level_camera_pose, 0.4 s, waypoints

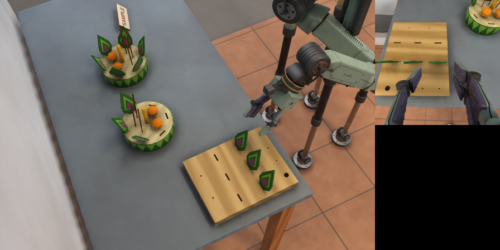R 139 1039 663, -56 79 -27, -43 0 90, 61. Base. Camera 1913, -6 84 54, 100 7 0
R535760416444579473457500590061 B500500500

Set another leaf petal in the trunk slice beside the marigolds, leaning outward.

R522779410445579474457500590061
